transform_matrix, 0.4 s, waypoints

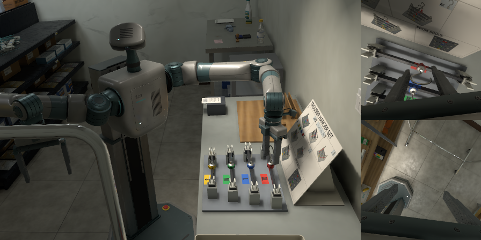R 221 -567 283, 0 0 -100, -54 -84 0, 128. L 664 169 125, 0 0 -100, 90 -43 0, 60. Base. Camera 1255 -946 974, -62 63 -47, 74 67 -8
right matrix: 0.843 -0.538 -0.002 0.221 -0.538 -0.843 -0.002 -0.567 0.000 0.002 -1.000 0.283; gripper: 0.128
left matrix: 0.433 0.901 -0.002 0.664 0.901 -0.433 0.000 0.169 -0.001 -0.002 -1.000 0.125; gripper: 0.060
base: 0.000 0.000 0.000

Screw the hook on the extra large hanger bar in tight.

right matrix: 0.843 -0.538 -0.002 0.220 -0.538 -0.843 -0.004 -0.567 0.001 0.004 -1.000 0.283
left matrix: -0.344 0.939 0.000 0.664 0.939 0.344 0.001 0.169 0.001 0.000 -1.000 0.125; gripper: 0.025
